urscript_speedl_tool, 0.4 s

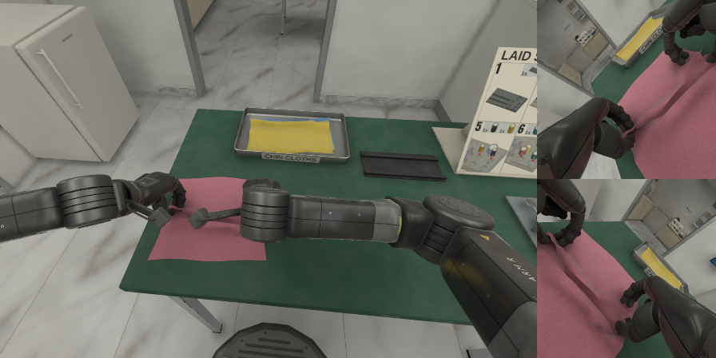R -31 499 297, 2 100 6, -13 -6 99, 31, tips 14 23 125, 24 69 126, 6 69 125, -10 40 66, -21 39 60. L -226 502 312, -1 100 6, -32 6 -95, 9, tips 15 -36 123, 23 -61 125, 6 -60 125, -10 -40 64, -21 -40 58. Base. Head 6 49. Camera 516, 0 78 62, 100 0 0

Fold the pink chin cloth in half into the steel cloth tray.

speedl(in_tool([0.003, -0.007, 0.000, 0.00, 0.00, 0.00]), a=5) # right
rq_move(142) # right
set_thumb([0.000, 0.003, 0.000]) # right
set_index([0.000, 0.000, 0.000]) # right
set_middle([0.000, 0.000, 0.000]) # right
set_ring([0.000, 0.000, 0.000]) # right
set_little([0.000, 0.000, 0.000]) # right
speedl(in_tool([0.000, 0.009, -0.001, 0.00, 0.00, 0.00]), a=5) # left
rq_move(222) # left
set_thumb([0.000, 0.000, 0.000]) # left
set_index([0.000, 0.000, 0.000]) # left
set_middle([0.000, 0.000, 0.000]) # left
set_ring([0.000, 0.000, 0.000]) # left
set_little([0.000, 0.000, 0.000]) # left
set_base([0.000, 0.000, 0.000])
set_head([0.00, 0.00])
